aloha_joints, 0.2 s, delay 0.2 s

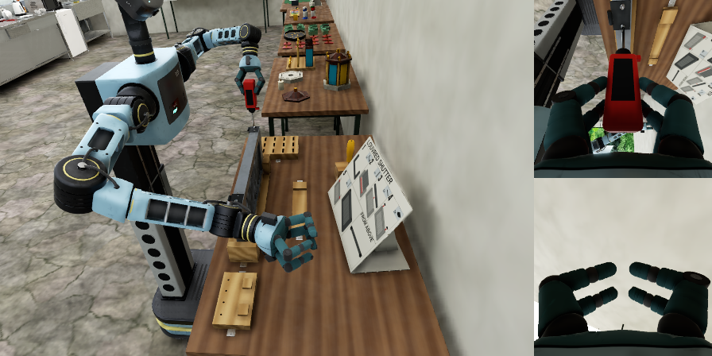R joints -1 88 -27 103 -41 -43 41, 571 -538 389, 94 -34 0, 34 94 0, 13, tips 19 -15 109, 19 15 109, -19 15 109, -19 -15 109. L joints 95 97 -83 132 124 -81 -147, 324 241 420, -2 -54 -84, 100 -4 0, 35, tips 18 26 130, 19 -26 131, -19 -26 131, -19 26 130. Torso joints 801. Base. Camera 548 -986 892, -12 80 -59, 99 10 -8
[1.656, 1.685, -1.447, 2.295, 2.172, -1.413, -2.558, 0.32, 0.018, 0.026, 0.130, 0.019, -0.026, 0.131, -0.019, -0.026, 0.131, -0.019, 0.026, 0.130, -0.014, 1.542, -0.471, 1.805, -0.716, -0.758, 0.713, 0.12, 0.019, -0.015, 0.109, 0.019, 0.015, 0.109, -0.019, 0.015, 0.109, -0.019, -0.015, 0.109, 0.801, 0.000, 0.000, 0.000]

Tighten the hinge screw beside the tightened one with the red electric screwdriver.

[1.652, 1.685, -1.451, 2.297, 2.166, -1.407, -2.560, 0.18, 0.019, 0.005, 0.124, 0.020, 0.008, 0.115, -0.018, 0.007, 0.116, -0.018, -0.007, 0.116, -0.013, 1.540, -0.470, 1.805, -0.714, -0.757, 0.710, 0.11, 0.019, -0.015, 0.109, 0.019, 0.015, 0.109, -0.019, 0.015, 0.109, -0.019, -0.015, 0.108, 0.801, 0.000, 0.000, 0.000]
